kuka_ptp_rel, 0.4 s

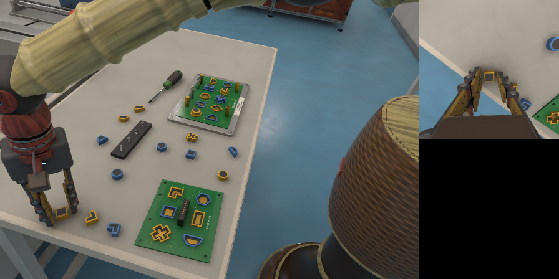R joints -34 65 14 43 0 58 70, 703 453 26, 0 0 -100, -58 -81 0, 31. Torso joints 261. Camera 335 660 531, 27 -71 -65, -90 -43 11

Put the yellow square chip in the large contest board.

PTP_REL {A1 -0.03, A2 0.49, A3 -1.32, A4 1.18, A5 0.00, A6 -0.35, A7 0.03}
GRIP(12.0)
